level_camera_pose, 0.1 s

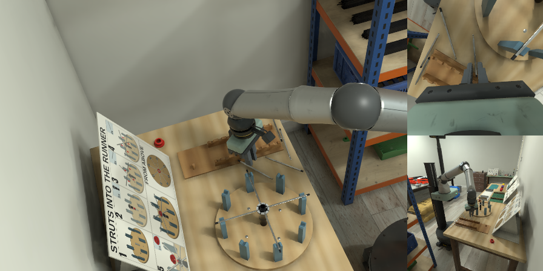R -6 1262 884, 10 99 -8, -58 0 -81, 11. Base. Camera 1313, -9 79 61, 99 11 0
R499816471510599492442500419011 B500500500

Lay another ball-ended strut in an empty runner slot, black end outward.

R499817471510599493442500419011
